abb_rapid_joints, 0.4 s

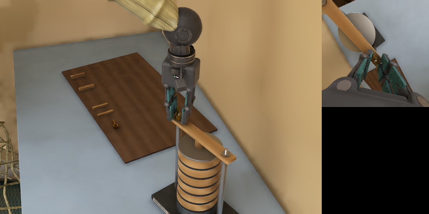R joints 145 17 -2 91 -15 -54 110, 792 -395 294, -1 1 -100, -92 39 1, 25. Torso joints 603. Base. Camera 693 -1276 942, 5 81 -58, 100 -6 0
MoveAbsJ [144.6,16.7,-2.0,90.9,-14.8,-53.6,110.2], vmax, fine, tool0;
g_MoveTo 24.9;
Set_torso [602.9];
Set_base [0.0,0.0,0.0];

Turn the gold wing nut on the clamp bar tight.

MoveAbsJ [144.7,16.3,-2.3,91.0,-14.8,-53.5,110.7], vmax, fine, tool0;
g_MoveTo 48.0;
